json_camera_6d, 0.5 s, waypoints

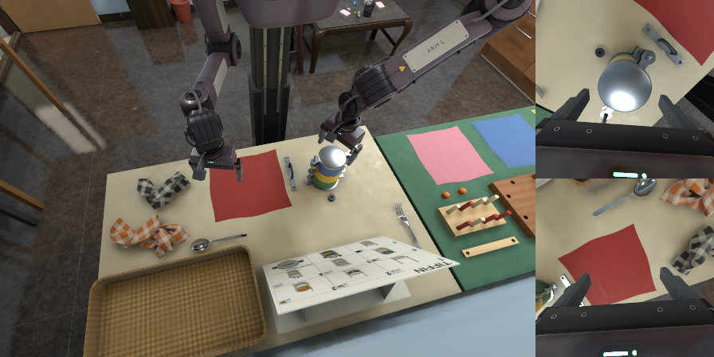R -143 -9 747, -1 51 86, -100 -8 4, 110. L 221 -92 828, -1 51 86, -69 -63 36, 110. Base. Camera 844, 1 -51 -86
{"right": {"position": [-0.143, -0.009, 0.747], "rotation": [-0.091, 0.858, -0.505, -0.996, -0.082, 0.039], "gripper": 0.110}, "left": {"position": [0.221, -0.092, 0.828], "rotation": [-0.721, 0.593, -0.358, -0.692, -0.626, 0.359], "gripper": 0.110}, "base": [0.000, 0.000, 0.000]}

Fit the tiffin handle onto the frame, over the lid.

{"right": {"position": [-0.143, -0.008, 0.747], "rotation": [-0.091, 0.858, -0.506, -0.996, -0.082, 0.040], "gripper": 0.110}, "left": {"position": [0.222, -0.103, 0.807], "rotation": [-0.721, 0.594, -0.356, -0.693, -0.626, 0.359], "gripper": 0.110}, "base": [0.000, 0.000, 0.000]}
